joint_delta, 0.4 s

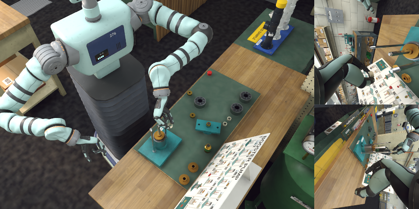R joints -4 66 2 130 87 -60 -37, 398 -308 163, 55 -15 -82, 26 97 0, 32, tips 12 8 104, 12 70 106, 5 37 62. L joints 83 38 -70 107 60 -72 28, 524 -28 255, 64 18 -75, -26 96 0, 5, tips 13 -26 104, 13 -51 105, 6 -38 53. Torso joints 301. Base. Camera 949 -385 1144, -48 35 -80, 64 76 -5

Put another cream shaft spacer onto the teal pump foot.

R501500499500500500500501t500500500i500500500m500501500 L471479482603455433587495t502486495i502514495m500500500 B500500500
